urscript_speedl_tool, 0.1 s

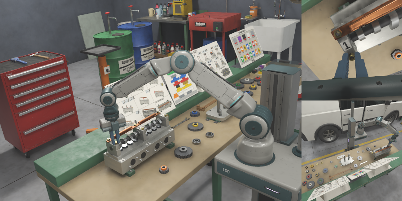R -228 721 1232, 0 100 0, 91 0 41, 12. Base. Camera 906, -4 40 92, 100 9 0

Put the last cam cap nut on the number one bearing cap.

speedl(in_tool([0.000, 0.000, -0.005, 0.03, -0.01, 1.51]), a=5)
rq_move(255)
set_base([0.000, 0.000, 0.00])
